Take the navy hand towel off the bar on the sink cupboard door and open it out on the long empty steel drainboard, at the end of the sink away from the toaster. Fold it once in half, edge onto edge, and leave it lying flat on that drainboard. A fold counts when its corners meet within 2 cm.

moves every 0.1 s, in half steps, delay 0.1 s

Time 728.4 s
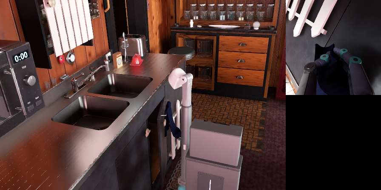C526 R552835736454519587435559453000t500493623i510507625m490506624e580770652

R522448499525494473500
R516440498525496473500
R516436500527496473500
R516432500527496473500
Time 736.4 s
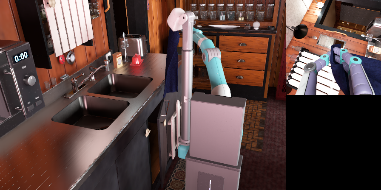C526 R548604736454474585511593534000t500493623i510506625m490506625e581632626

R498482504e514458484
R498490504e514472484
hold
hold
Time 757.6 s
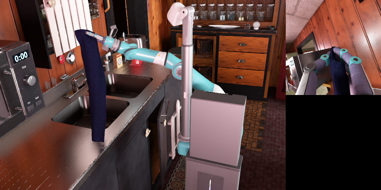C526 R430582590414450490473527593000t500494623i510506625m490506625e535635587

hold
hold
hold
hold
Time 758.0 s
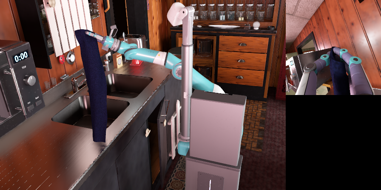C526 R430582590414450490473527593000t500494623i510506625m490506625e535635587

hold
hold
hold
hold
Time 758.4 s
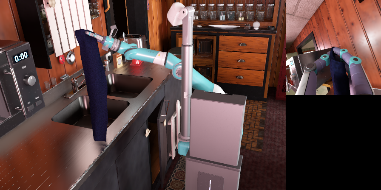C526 R430582590414450490473527593000t500494623i510506625m490506625e535635587

hold
hold
hold
hold
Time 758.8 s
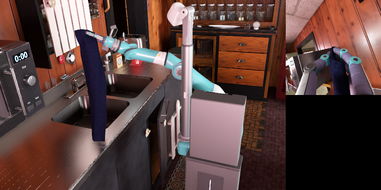C526 R430582590414450490473527593000t500494623i510506625m490506625e535635587

hold
hold
hold
hold
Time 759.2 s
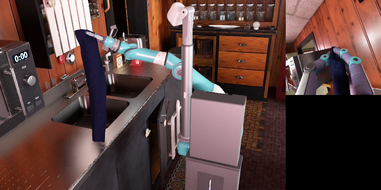C526 R430582590414450490473527593000t500494623i510506625m490506625e535635587

hold
hold
hold
hold
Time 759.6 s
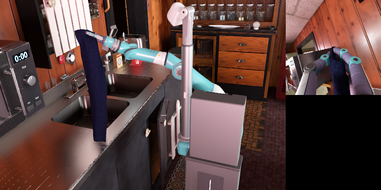C526 R430582590414450490473527593000t500494623i510506625m490506625e535635587

hold
hold
hold
hold
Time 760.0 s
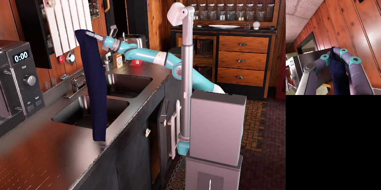C526 R430582590414450490473527593000t500494623i510506625m490506625e535635587

hold
hold
hold
hold
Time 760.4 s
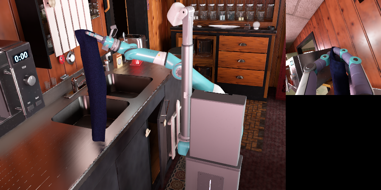C526 R430582590414450490473527593000t500494623i510506625m490506625e535635587

R488494504502500500500
R488496504504502500500
R486496504508504500500
R486496502512506500500
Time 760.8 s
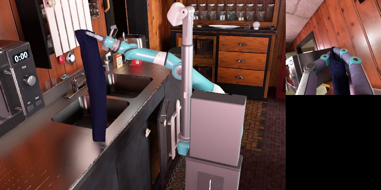C526 R430582590414450489475524594000t500494623i510506625m490506625e535635587

R486498502514508500500
R488498502516508500500
R488496502518508500500
R486496502520510499500
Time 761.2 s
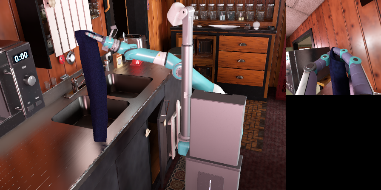C526 R430582589414451489480512597000t500494623i510506625m490506625e535635587

R484498502520510499500
R486498502518508500500
R488496502516506500500
R488496502514506500500
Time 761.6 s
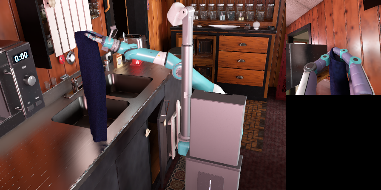C526 R429583589413452488487499599000t500494623i510506625m490506625e535635587

R486496504510506500500
R486496504506504500500
hold
R488494504
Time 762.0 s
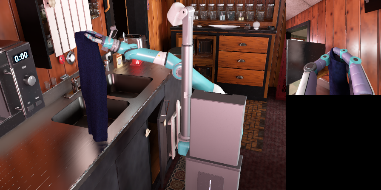C526 R429583589413453488490494599000t500494622i510506625m490506625e535635587

hold
hold
hold
hold
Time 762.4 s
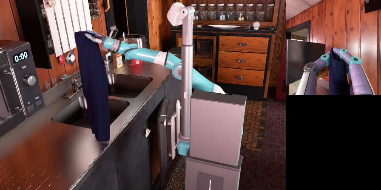C526 R429583589413453488490494599000t500494622i510506625m490506625e535635587

hold
hold
hold
hold
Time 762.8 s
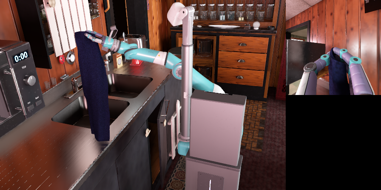C526 R429583589413453488490494599000t500494622i510506625m490506625e535635587

hold
hold
hold
hold
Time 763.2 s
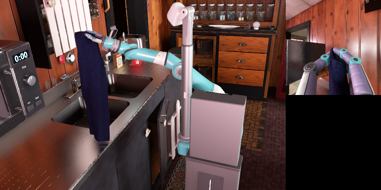C526 R429583589413453488490494599000t500494622i510506625m490506625e535635587

hold
hold
hold
hold
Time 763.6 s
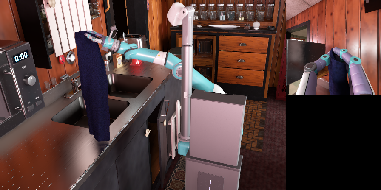C526 R429583589413453488490494599000t500494622i510506625m490506625e535635587

hold
hold
hold
hold
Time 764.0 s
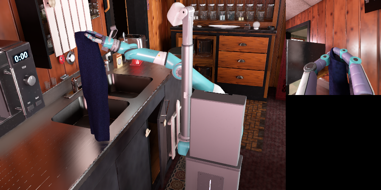C526 R429583589413453488490494599000t500494622i510506625m490506625e535635587

hold
R488496506504500500500
R490498508506500500500
R490502510510500500500
R492504510514500502500
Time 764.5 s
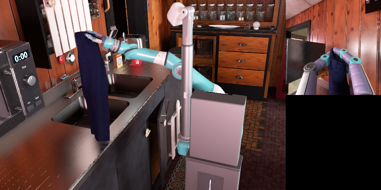C526 R430583589413453487490491599000t500494622i510506625m490506625e536634588

R492506512516500502500
R494508516514500500500
R496510518512500498500
R497512520510500496500
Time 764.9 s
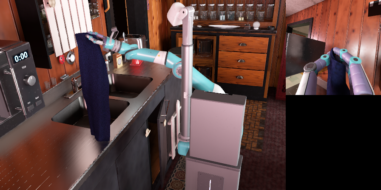C526 R430586591413454482490481598000t500494622i510506625m490506625e537633590

R499516524508498496500
R501518524506498494500
R503520526504498494500
R505522528502498494500
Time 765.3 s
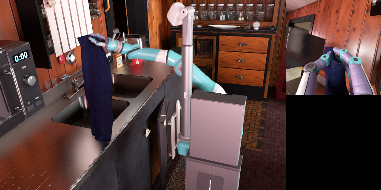C526 R432590595412457479489476596000t500494622i510506625m490506625e540631592

R507526534500500494500
R509532538498502494500
R513534538496504494500
R515536540494504494500
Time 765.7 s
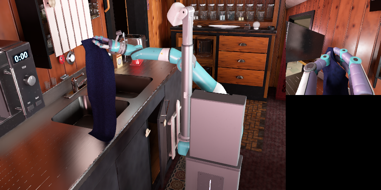C526 R436596602410461480489477597000t500494622i510506625m490506625e545627594

R515538542494504494500
R515538542494504494500
R513536540496504494500
R513532536496504494500
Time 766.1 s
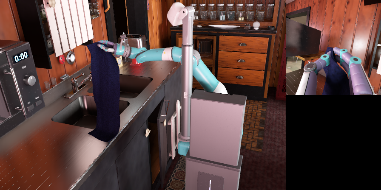C526 R440604610408464484491481598000t500494622i510506625m490506625e549625596

R507526528
R503518520498502496500
hold
R496502506
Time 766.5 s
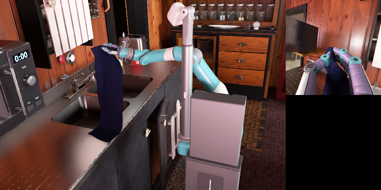C526 R443609615407466487492483598000t500494622i510506625m490506625e551624596

hold
hold
hold
hold
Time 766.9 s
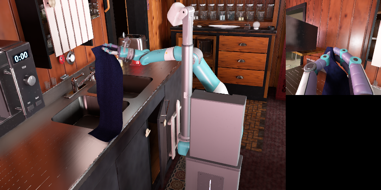C526 R443609615407466487492483598000t500494622i510506625m490506625e551624596

hold
hold
hold
hold
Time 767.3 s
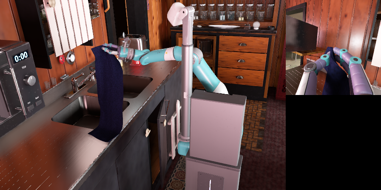C526 R443609615407466487492483598000t500494622i510506625m490506625e551624596

hold
hold
hold
hold
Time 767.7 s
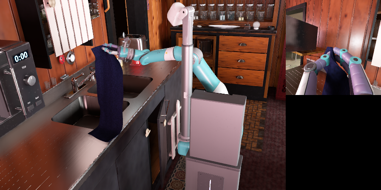C526 R443609615407466487492483598000t500494622i510506625m490506625e551624596

hold
R496506512498502498500
R497514526496504496500
R497524542496506494500
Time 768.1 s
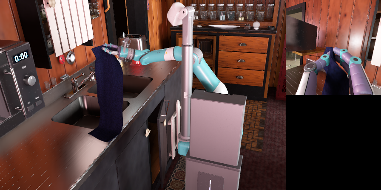C526 R443610617406467488493485599000t500494622i510506625m490506625e551624597

R497532554496508492500
R498536564494510490500
R500540568494512488500
R500540570494512488500
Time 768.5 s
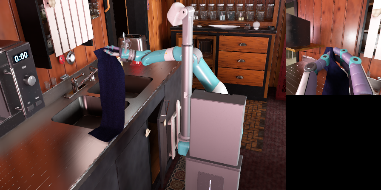C526 R444617629404473496499488599000t500494622i510506624m490506625e551625601

R500542570494512488500
R502544570494512490500
R506544568494512490500
R510546566492510490500
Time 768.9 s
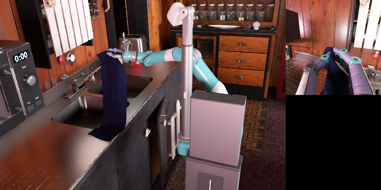C526 R445626643402481505507492599000t500494622i510506624m490506625e550628605

R510548564492510490500
R510548564494510490500
R510548564494508490500
R512548564494508492500
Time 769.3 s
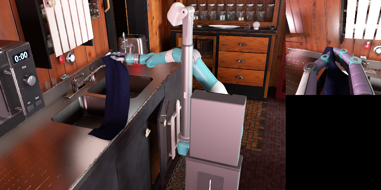C526 R448636656401488512513496599000t500494622i510506624m490506625e550631611

R512546564494510492500
R510544560494510490500
R509542556494508492500
R507532544496506494500
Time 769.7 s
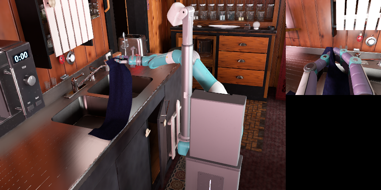C526 R452645669402494519519499598000t500494622i510506624m490506625e550634616

R503522532496504496500
R500510516
R496504508500502498500
hold
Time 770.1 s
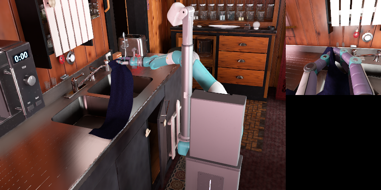C526 R453648672402497521521500598000t500494622i510506624m490506625e550636617

hold
hold
hold
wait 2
R508506500498500500500
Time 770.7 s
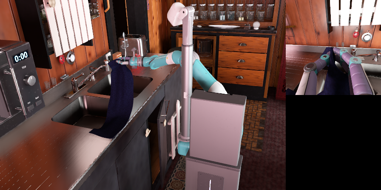C526 R453648672402497521521500598000t500494622i510506624m490506625e550635617

R526510497496502500500
R548512489494504500500
R564516486494504498500
R575520482492504498500
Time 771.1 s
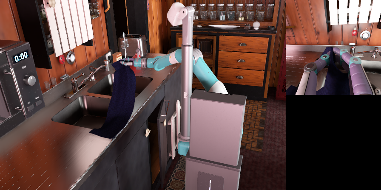C526 R463650670403498523523503597000t500494622i510506624m490506625e556629614

R578524484492506498500
R572528490490506498500
R564532504490506496500
R549540521490506496500
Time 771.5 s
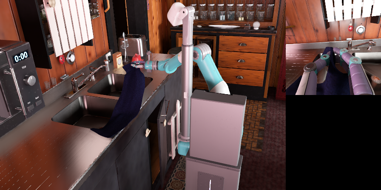C526 R479656668404501528528509596000t500494622i510506624m490507625e564622610

R539546533492506494500
R533550543490504494500
R531550547490504494500
R527548545492506494500
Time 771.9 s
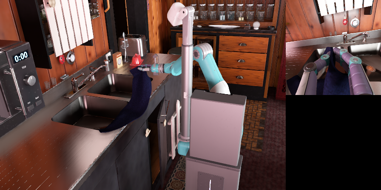C526 R487665675405506531531514594000t500494622i510506624m490507625e566624615

R525544541492506494500
R519536533494504496500
R511526524496504498500
R504514512498502498500
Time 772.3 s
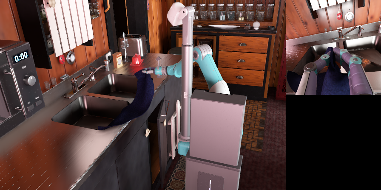C526 R492673682406510534535517592000t500494622i510506624m490507625e566627619

hold
hold
hold
hold
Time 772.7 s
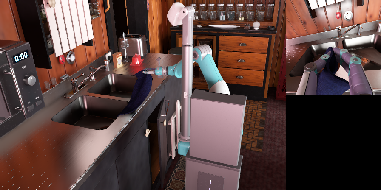C526 R492673682406511534535517592000t500494622i510506624m490507625e567627620

hold
hold
hold
hold
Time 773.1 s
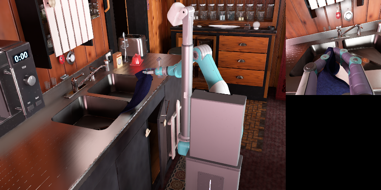C526 R492673682406511534535517592000t500494622i510506624m490507625e567627620

hold
hold
hold
hold
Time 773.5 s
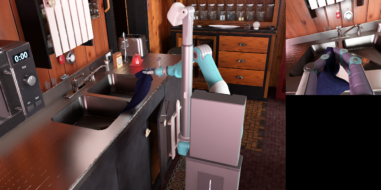C526 R492673682406511534535517592000t500494622i510506624m490507625e567627620

hold
hold
hold
hold
hold
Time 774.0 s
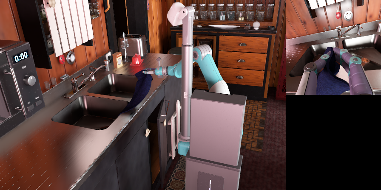C526 R492673682406511534535517592000t500494622i510506624m490507625e567627620

hold
hold
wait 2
R494496502
R492490502500500502500
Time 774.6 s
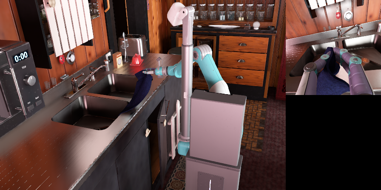C526 R492673682407511534535517592000t500494622i510506624m490507625e567627619

R488482502502498502500
R486476502504498504500
R482468500504498504500
R478460497504498506500
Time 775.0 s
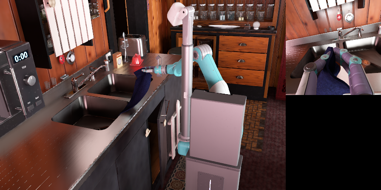C526 R490668682406508533534516593000t500494622i510506624m490507625e566626618

R474452497504498506500
R472446497506498506500
R470438495506498508500
R466430493506498510500
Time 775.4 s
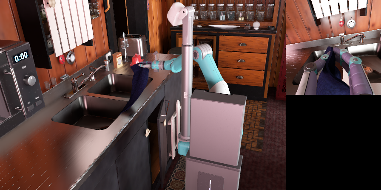C526 R485657681405503532532514594000t500494622i510506624m490506625e566625615

R464422491508496510500
R462414487508496510500
R460410483508496512500
R461408479510496512500
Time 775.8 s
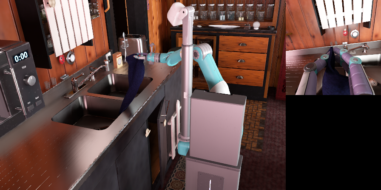C526 R478639678405494530529512595000t500494622i510506624m490506625e565623612

R461406477510494512500
R463404473508494512500
R465406469508494512500
R467406465508494512500
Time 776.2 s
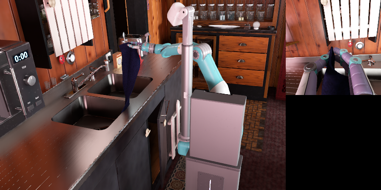C526 R471619671405484525524508597000t500494623i510506624m490506625e563622609

R467410463508494512500
R467414459508494512500
R467420453508492512500
R467424449508492512500
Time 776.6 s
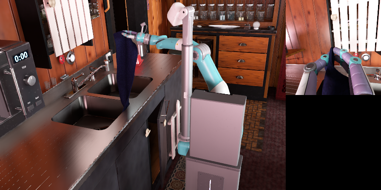C526 R465600662405474520519505598000t500494623i510506624m490506624e560622606

R467432445506492512500
R468440441506490510500
R468448439506490508500
R468456437504488508500
